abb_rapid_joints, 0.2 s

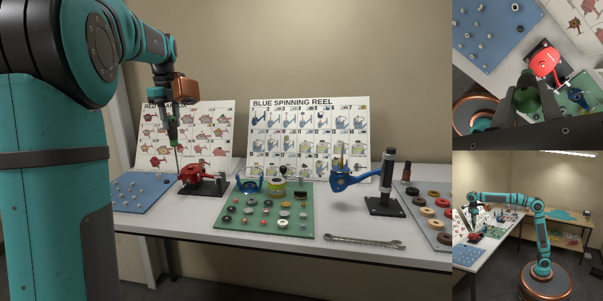R joints -18 11 83 0 87 138, 731 224 234, 0 0 -100, 87 -49 0, 31. Base. Camera -18 -216 430, 89 31 -33, 31 -95 -7
MoveAbsJ [-18.5,10.6,82.7,-0.1,86.6,138.0], vmax, fine, tool0;
g_MoveTo 30.8;
Set_base [0.0,0.0,0.0];

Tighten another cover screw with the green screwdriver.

MoveAbsJ [-18.5,10.4,82.7,-0.2,86.2,136.5], vmax, fine, tool0;
g_MoveTo 0.0;
